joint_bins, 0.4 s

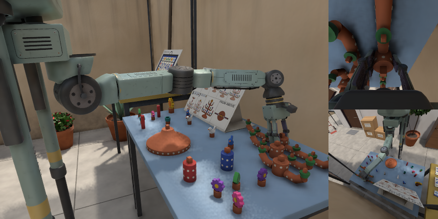R joints -17 90 97 36 68 80 73, 935 -86 27, 1 -30 -95, 100 0 1, 45. Torso joints 617. Base. Camera 266 -641 408, 31 90 -29, 94 -34 -5

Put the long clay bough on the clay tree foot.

127 130 128 129 128 129 127 72 128 128 128 128
